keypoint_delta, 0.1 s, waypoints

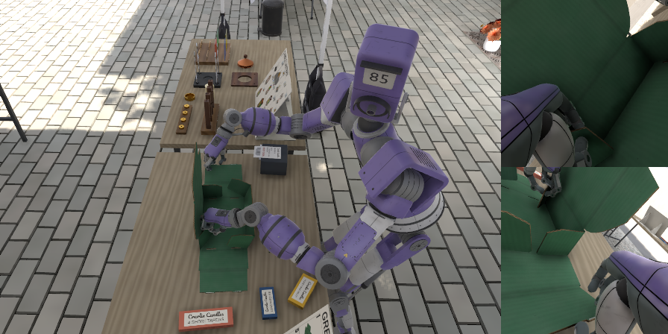R -133 1065 1171, -7 99 -7, -65 -10 -75, 28, tips 15 17 106, 16 77 107, 6 43 75, -10 40 66. L -137 1065 842, -41 91 -4, 85 37 -38, 0, tips 15 -40 105, 19 -53 108, 7 -46 61, -10 -43 56. Base. Camera 1108, 1 67 74, 100 -1 0

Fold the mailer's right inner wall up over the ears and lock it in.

R501491485502500499507503506t505501499i500500500m500499500r500500500 L499508501503502501503503501t505484490i503515488m500501502r500501501 B500500500
